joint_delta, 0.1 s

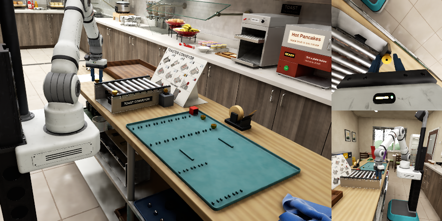R joints -59 37 95 0 48 -165, 353 488 128, 0 0 -100, -70 71 0, 36. Torso joints 582. Base. Camera -152 -1054 635, 50 77 -39, 85 -52 6

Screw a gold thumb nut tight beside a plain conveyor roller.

R500500500500500485500 B500500500
